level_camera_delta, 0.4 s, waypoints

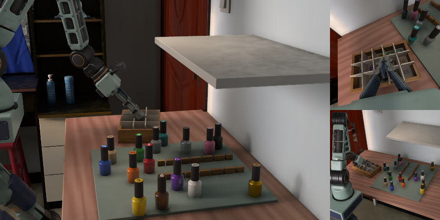R -95 456 1412, 67 74 2, 3 0 -100, 2. Base. Camera 536, 0 30 95, 100 0 0

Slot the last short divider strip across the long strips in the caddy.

R500511500500500501499 B499501500
